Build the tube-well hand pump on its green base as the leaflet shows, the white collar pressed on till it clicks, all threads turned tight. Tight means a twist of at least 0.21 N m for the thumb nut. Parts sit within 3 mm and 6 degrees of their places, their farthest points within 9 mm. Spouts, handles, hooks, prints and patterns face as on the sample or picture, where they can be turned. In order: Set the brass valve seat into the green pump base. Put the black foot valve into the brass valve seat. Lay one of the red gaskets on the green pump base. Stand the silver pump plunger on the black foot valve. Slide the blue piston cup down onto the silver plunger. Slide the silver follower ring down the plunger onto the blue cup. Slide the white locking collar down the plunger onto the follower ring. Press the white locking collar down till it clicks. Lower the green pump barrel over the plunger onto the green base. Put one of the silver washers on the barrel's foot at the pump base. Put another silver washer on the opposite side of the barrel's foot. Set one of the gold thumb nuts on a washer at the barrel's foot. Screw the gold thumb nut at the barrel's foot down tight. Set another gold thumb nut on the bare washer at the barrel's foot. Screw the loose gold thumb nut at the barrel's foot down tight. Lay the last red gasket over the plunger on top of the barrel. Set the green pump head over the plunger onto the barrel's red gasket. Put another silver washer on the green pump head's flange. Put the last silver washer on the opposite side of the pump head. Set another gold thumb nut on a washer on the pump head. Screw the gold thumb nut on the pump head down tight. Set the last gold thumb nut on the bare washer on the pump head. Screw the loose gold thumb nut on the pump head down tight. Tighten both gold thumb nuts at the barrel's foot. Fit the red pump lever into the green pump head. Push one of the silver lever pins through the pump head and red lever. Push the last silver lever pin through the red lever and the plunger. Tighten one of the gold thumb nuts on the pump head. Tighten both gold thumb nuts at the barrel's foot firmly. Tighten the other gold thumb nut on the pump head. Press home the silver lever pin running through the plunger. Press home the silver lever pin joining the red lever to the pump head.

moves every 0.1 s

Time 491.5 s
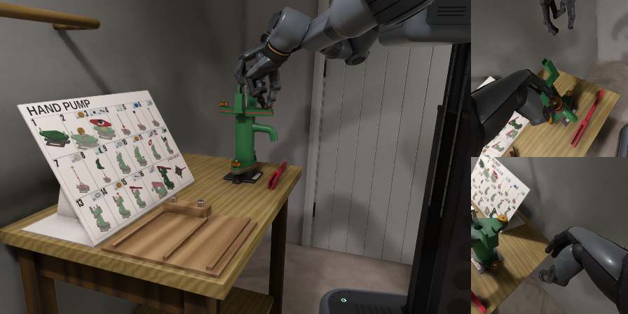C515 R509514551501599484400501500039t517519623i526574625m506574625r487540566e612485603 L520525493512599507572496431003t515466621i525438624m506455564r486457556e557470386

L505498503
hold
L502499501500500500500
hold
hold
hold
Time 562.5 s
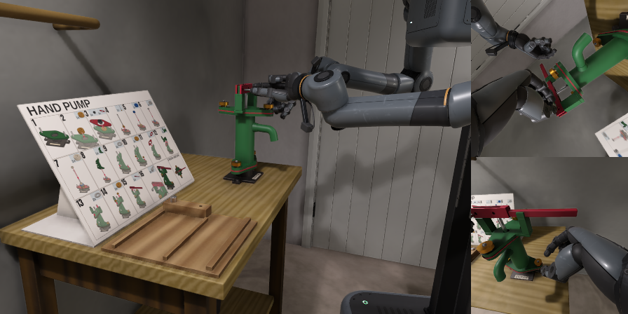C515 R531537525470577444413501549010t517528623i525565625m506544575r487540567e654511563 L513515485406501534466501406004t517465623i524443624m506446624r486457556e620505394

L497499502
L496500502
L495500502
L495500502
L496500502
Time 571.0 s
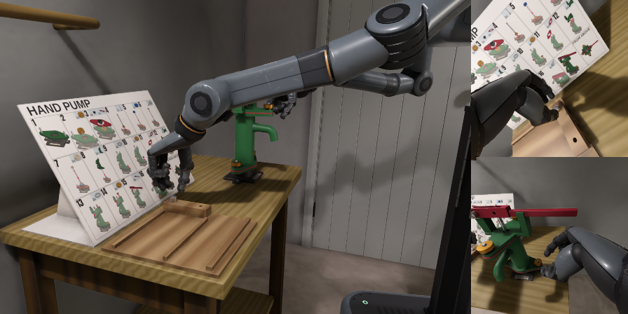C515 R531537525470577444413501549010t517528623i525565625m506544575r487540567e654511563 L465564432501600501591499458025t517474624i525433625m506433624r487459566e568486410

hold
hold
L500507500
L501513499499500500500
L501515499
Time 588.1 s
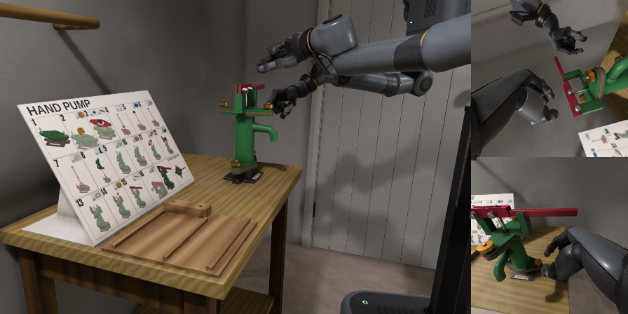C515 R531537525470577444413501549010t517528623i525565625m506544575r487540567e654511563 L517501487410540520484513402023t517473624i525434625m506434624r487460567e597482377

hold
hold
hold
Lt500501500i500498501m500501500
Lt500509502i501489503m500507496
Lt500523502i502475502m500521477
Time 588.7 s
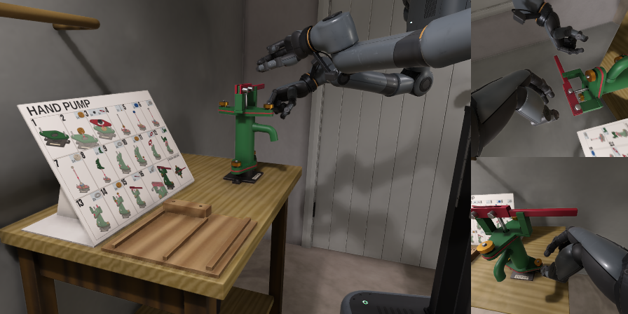C515 R531537525470577444413501549010t517528623i525565625m506544575r487540567e654511563 L517500487411540519485514402029t517478625i526427627m506438622r487460567e597481377

Lt500534499i503467499m500522460
Lt501531496i503473496m500513463
Lm500502475
Lm500500488
Lt500503499m500500493
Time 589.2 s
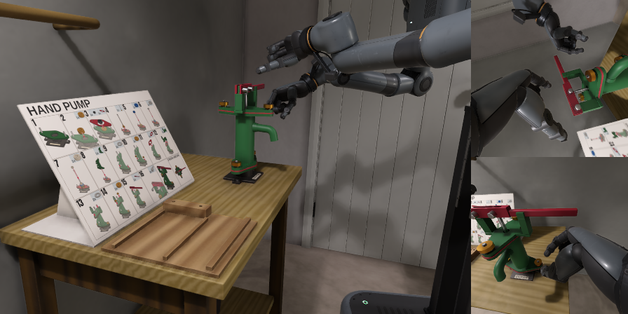C515 R531537525470577444413501549010t517528623i525565625m506544575r487540567e654511563 L517500487411540519485514402068t517512622i529399625m506456578r487460567e597481377

hold
hold
L495498503501498494500t500489502i500501500
L489496505501496488500t499484502i499507500
L486495506501495486500t499483501i499509499
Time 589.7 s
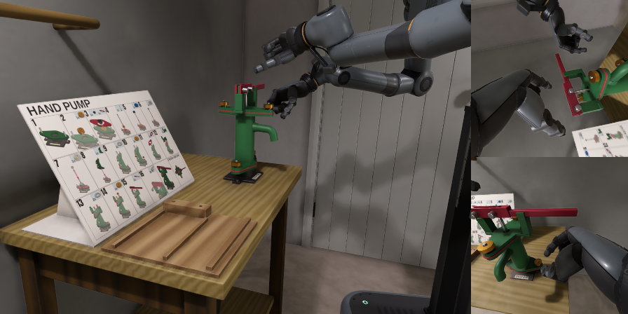C515 R531537524470577445413500549010t517528623i525565625m506544575r487540567e654511563 L514500488415550517490516402054t517501624i528405626m506456575r487460567e591478377

L486496506501495485500t499487500i499508499
L487496506501495485500t500488500i499507499
L487496506501495486500t500486500i499510500
L487496506501494486500t501492500i499512500
L487496506500495485500t500496500i499512500
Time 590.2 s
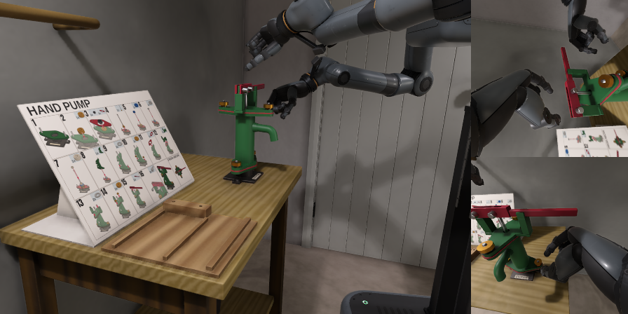C515 R531537524470577445413501549010t517528623i525565625m506544575r487540567e654511563 L507499491430571510505518402029t517484624i527420625m506456575r487460567e578469381

L486496506500495485500i499510500
L486497506501495486500i500505500
L486497507501495486500t500499500i500503500
L486498506501495485500t500497500
L487500507501494485500t500499500
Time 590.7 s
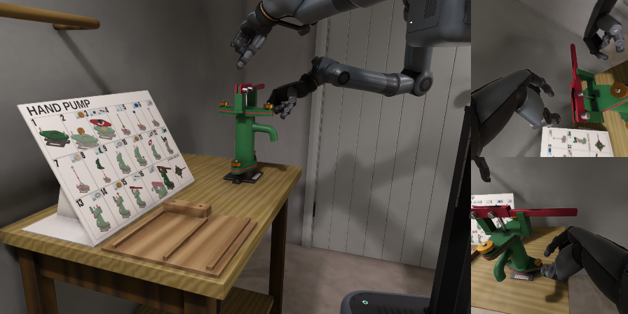C515 R531537525470577445413501549010t517528623i525565625m506544575r487540567e654511563 L500498494451587505519516403024t517482624i526428625m506456575r487460567e567461388

L487503508501494486500t500495499i499506499r500500499
L487506510501495486500t500498500i500501500r500500501
L487508511501495486500t500495499i499505499r500500499
L488510511501495486500t500499500i500497500r500500501
L488511511501495486500
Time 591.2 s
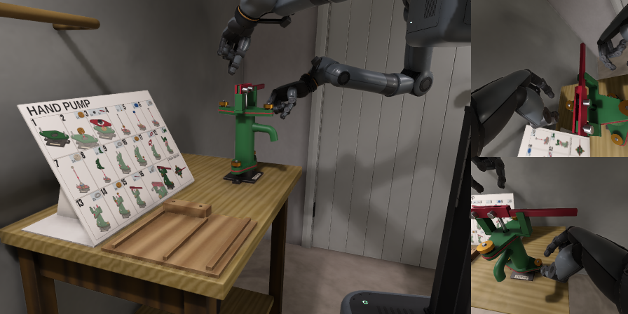C515 R531537525470577445413501549010t517528623i525565625m506544575r487540567e654511563 L495502499473596502531511405018t517478623i525432624m506456575r487460566e559459398

L487512511501495486500
L488512511501495486500
L489513510500495486500
L491514508500495488500
L494516505501496490500
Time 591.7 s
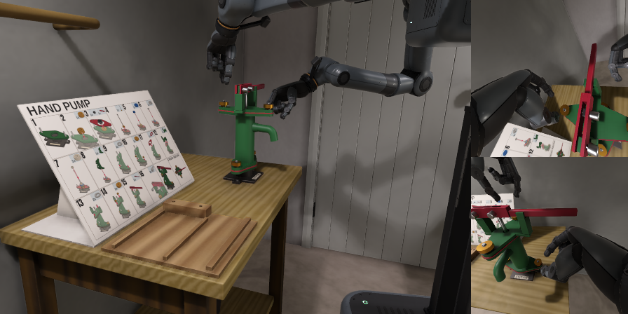C515 R531537525470577445413501549010t517528623i525565625m506544575r487540567e654511563 L489509505498600502541502409020t517478623i526428625m506456575r487460567e554459411

L496519502501496490500
L498520500501496491500
L499519500500497493500
L499513500500498496500e499501506
L500505500
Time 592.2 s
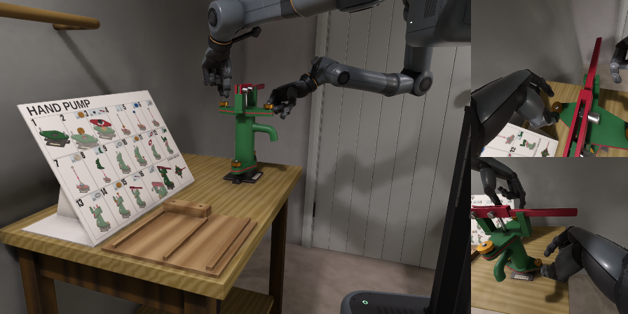C515 R531537525470577444413501549010t517528623i525565625m506544575r487540567e654511563 L488519506512599503546497411020t517478623i526428625m506456575r487460567e553462417

L500499499500500500500
hold
hold
hold
L500506500
L500512499
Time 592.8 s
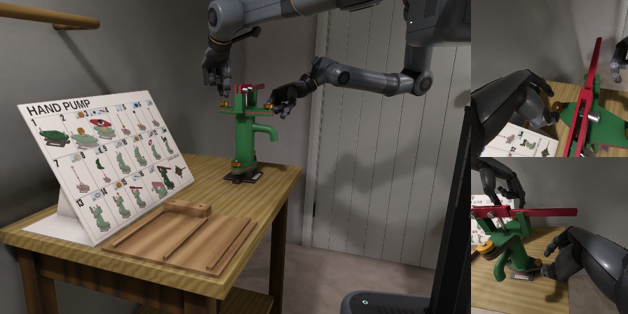C515 R531537525470577444413501549010t517528623i525565625m506544575r487540567e654510563 L488519505512599503546497411020t517478623i526428625m506456575r487460567e553462417

L501515499
L500513499
L500508499
L500503500
hold
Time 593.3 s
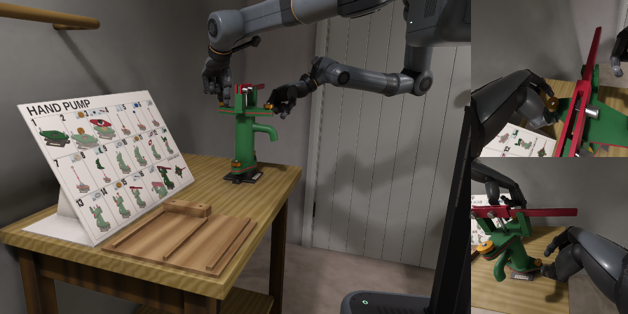C515 R531537525470577444413501549010t517528623i525565625m506544575r487540567e654510563 L489525505512599503546497411020t517478623i526428625m506456575r487460567e554464418

hold
Lt500498500i500502500
Lt500496500i500504500
hold
Lt500497500i500504500
Lt500497500i500504500
Li500504500
Lt500497500i500504500
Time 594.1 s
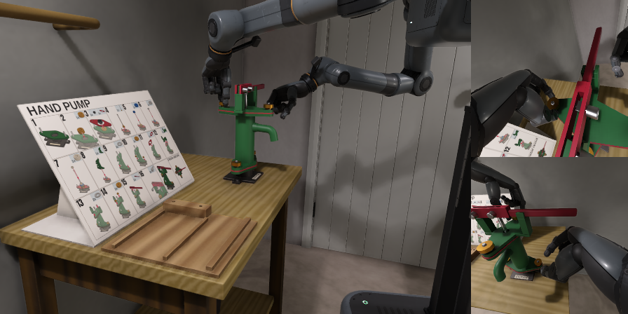C515 R531537525470577444413501549010t517528623i525565625m506544575r487540567e654510563 L488525505512599503546497411012t517473623i525434625m506456575r487460567e554464418

Lt500497500i500505500
Lt500497500
Lt500497500i500501500
L502500500500500499500t500496500
Li500500499
Lt500496500
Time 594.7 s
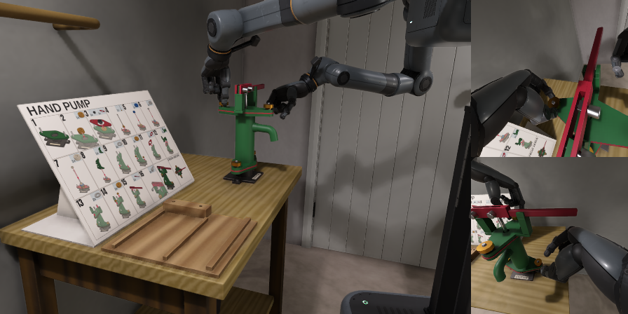C515 R531537525470577444413501548010t517528623i525565625m506544575r487540567e654510563 L488524505513599503547497412008t517470623i525434625m506456575r487460567e554464418

Lt500496500
L502501501t500496500i500501500
Lt501493498i499507498r500500499
Lt503477491i498524491m500500497r500500497
Lt506462480i497538480
Lt508461478i497540477m500500497r500500497
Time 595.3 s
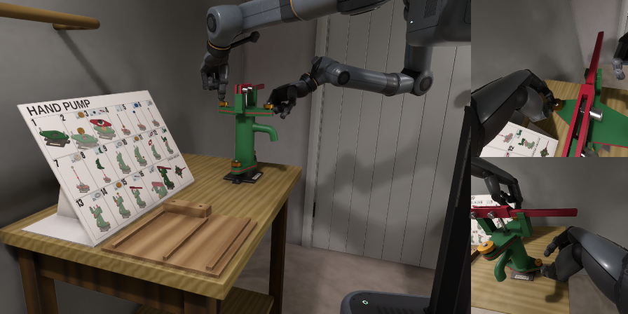C515 R531537524470577445413500548010t517528623i525565625m506544575r487540567e654510563 L488522505512599504547498412000t516455619i524448620m506456573r487460565e553463418

L498501501500500501500t507471483i498526483m500500497r500500497
L494497500501499501500t508477487i498519488m500500497r500500497
Li499509495m500500497r500500497
L500500499500500500500i499510495m500500497r500500497
R501499499 L501498499i499511493
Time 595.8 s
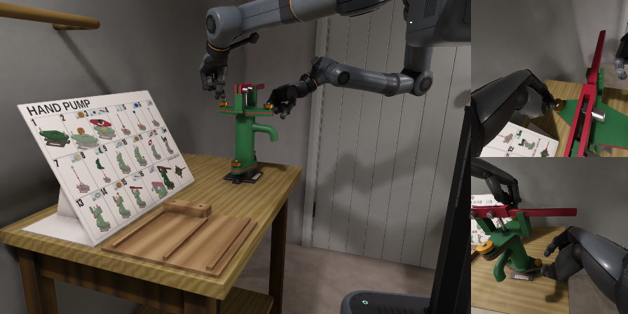C515 R531537525470577445413501549010t517528623i525565625m506544575r487540567e654510563 L487522505512599504547498412000t513442614i523462614m506454570r487460560e553464418

Lt508483490i499512492m500500497r500499497
Lt507486492i499510493m500500497
Lt503521510i502483510m500502506r500500508
Lt502521510
Lt502518509i501486508
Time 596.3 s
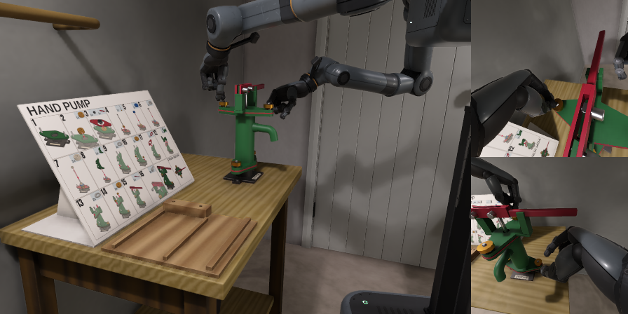C515 R531537524470577444413501549010t517528623i525565625m506544575r487540567e654510563 L487522505512599504547498412000t513450619i523456620m506456574r487460566e553464418

Lt502513506i501490505
R500500501 L500499501t502508504
L500494501i501493504
L500488501t502506502i501490503
L500490500t502503501i501494501m500500498r500500498
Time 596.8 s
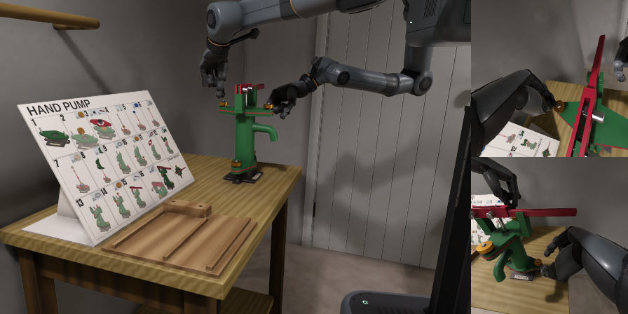C515 R531537525470577444413501549010t517528623i525565625m506544575r487540567e654510563 L487519505512599504547498412000t512452622i524453622m506456575r487459567e553463417

Lm500501497r500500497
Lt501504501
Li500494502m500500497r500500497
L500500500m500500498
L502500500t500511503i501489504r500500499
L504500500499501499500t498522503i502480505m500501501r500500502
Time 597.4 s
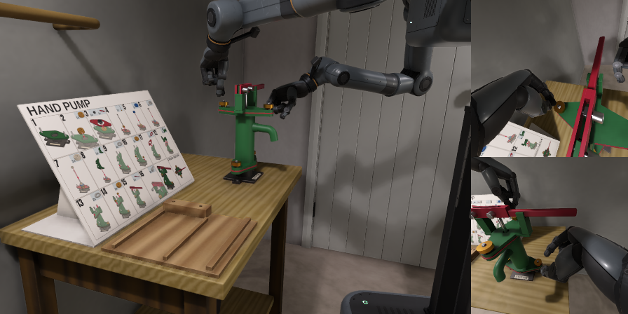C515 R531537525470577444413501549010t517528623i525565625m506544575r487540567e654510563 L487519505512599504547498412000t511452621i524452621m506456572r487459563e553462417

L504501500t497528502i503474504m500500502r500500504
L502500500t502521500m500500503
Li501491500
Lt504504500i500498500
L500500500t503501500i500501500
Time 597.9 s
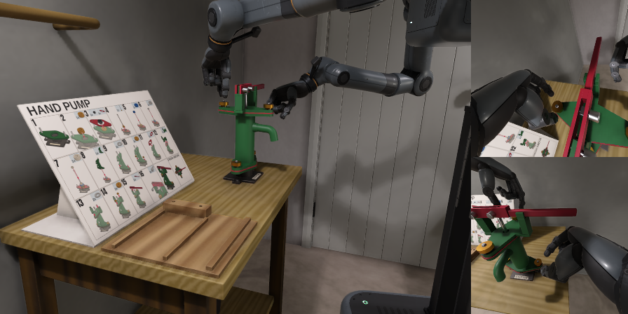C515 R531537525470577444413501549010t517528623i525565625m506544575r487540567e654510563 L488519505512599503546497411023t513480623i526426625m506456574r487459566e553462417

hold
Lt502499500
Li500501500
hold
hold
Lt501499500
Li500501500
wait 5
L500505500
L500511500
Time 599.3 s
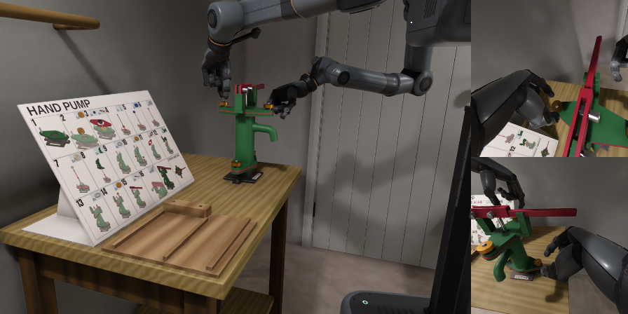C515 R531537525470577444413501549010t517528623i525565625m506544575r487540567e654510563 L488520505513599503546497411020t516479623i526429625m506456574r487459567e553463417

L501514500
L500512500
L500508500
L500505500
hold
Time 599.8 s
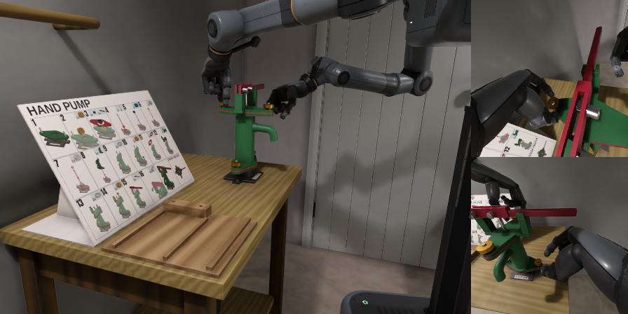C515 R531537525470577444413501549010t517528623i525565625m506544575r487540567e654510563 L488525505513599503546497411020t516479623i526429625m506456575r487459567e554465418

hold
hold
L501501500
L501502500
L501502500500499499500
L500501500
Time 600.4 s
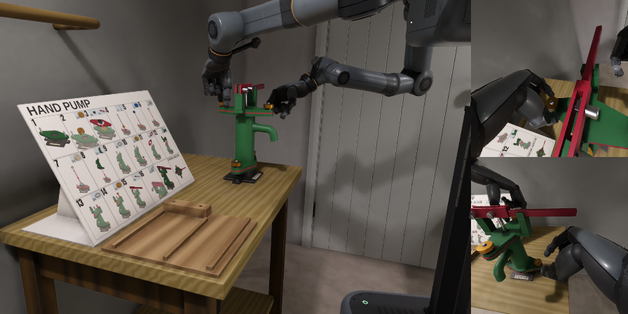C515 R531537525470577444413501549010t517528623i525565625m506544575r487540567e654510563 L489526505513599503547497412020t516479623i526429625m506456574r487459567e554465418

L500500500500500500500
hold
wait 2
L499500500
hold
hold
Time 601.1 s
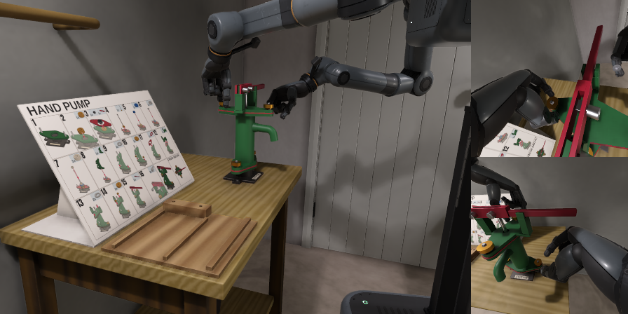C515 R531537525470577444413501549010t517528623i525565625m506544575r487540567e654510563 L488526505513599503547497412020t517479623i526429625m506456575r487459567e554465418

hold
Lt500496501i499506500
Lt500496500
Lt500495500i499506500
Lt500494500i500501500
hold
Lt500499500i499504499
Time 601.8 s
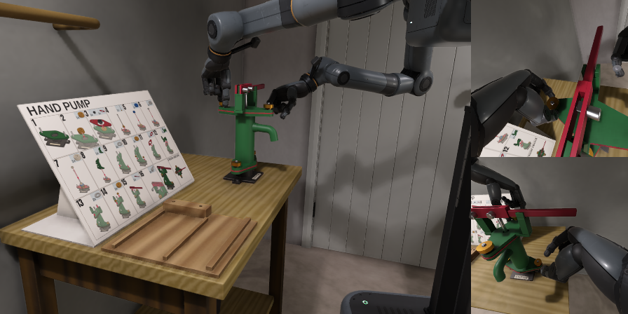C515 R531537525470577444413501549010t517528623i525565625m506544575r487540567e654510563 L488525505513599503547497412014t517474624i525432626m506456575r487459567e554465418

Lt501493498i499513497m500500499r500500499
R500500500 Lt501486495i498520493m500500497r500500497
Lt502480493i498524491
Lt502480494m500500497r500500497
Lt503480494i498522492m500500497r500500497
